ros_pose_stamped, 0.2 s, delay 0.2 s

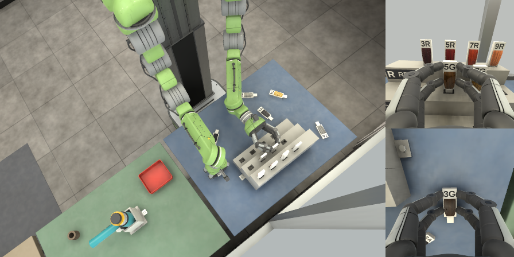R 509 -244 14, 0 0 -100, -2 -100 0, 22, tips 19 -19 146, 18 19 146, -18 19 146, -18 -19 146. L 596 -8 134, 100 0 0, 0 -100 0, 22, tips 18 19 146, 18 -19 146, -18 -19 146, -18 19 146. Base. Camera 743 -358 1257, -35 11 -93, 59 80 -13
right_pose: {position: {x: 0.5087, y: -0.2437, z: 0.0140}, orientation: {x: -1.000, y: 0.009, z: -0.002, w: 0.000}}
right_gripper: {position: 0.0221}
right_thumb: {thumb_x: 0.0185, thumb_y: -0.0188, thumb_z: 0.1459}
right_index: {index_x: 0.0184, index_y: 0.0194, index_z: 0.1457}
right_middle: {middle_x: -0.0184, middle_y: 0.0192, middle_z: 0.1457}
right_ring: {ring_x: -0.0184, ring_y: -0.0189, ring_z: 0.1458}
left_pose: {position: {x: 0.5961, y: -0.0076, z: 0.1340}, orientation: {x: 0.706, y: 0.003, z: 0.708, w: 0.001}}
left_gripper: {position: 0.0220}
left_thumb: {thumb_x: 0.0184, thumb_y: 0.0190, thumb_z: 0.1459}
left_index: {index_x: 0.0184, index_y: -0.0190, index_z: 0.1458}
left_middle: {middle_x: -0.0184, middle_y: -0.0192, middle_z: 0.1458}
left_ring: {ring_x: -0.0184, ring_y: 0.0189, ring_z: 0.1459}
base: {forward: 0.0000, left: 0.0000, turn_left: 0.000}

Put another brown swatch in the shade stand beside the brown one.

right_pose: {position: {x: 0.5079, y: -0.2439, z: 0.0123}, orientation: {x: -1.000, y: 0.008, z: -0.001, w: 0.000}}
right_gripper: {position: 0.0074}
right_thumb: {thumb_x: 0.0185, thumb_y: -0.0029, thumb_z: 0.1394}
right_index: {index_x: 0.0184, index_y: -0.0038, index_z: 0.1360}
right_middle: {middle_x: -0.0184, middle_y: -0.0058, middle_z: 0.1352}
right_ring: {ring_x: -0.0184, ring_y: 0.0058, ring_z: 0.1349}
left_pose: {position: {x: 0.5956, y: -0.0084, z: 0.1243}, orientation: {x: 0.706, y: 0.003, z: 0.708, w: 0.001}}
left_gripper: {position: 0.0252}
left_thumb: {thumb_x: 0.0184, thumb_y: 0.0201, thumb_z: 0.1460}
left_index: {index_x: 0.0184, index_y: -0.0203, index_z: 0.1460}
left_middle: {middle_x: -0.0184, middle_y: -0.0205, middle_z: 0.1460}
left_ring: {ring_x: -0.0184, ring_y: 0.0200, ring_z: 0.1459}
base: {forward: 0.0002, left: -0.0001, turn_left: 0.000}
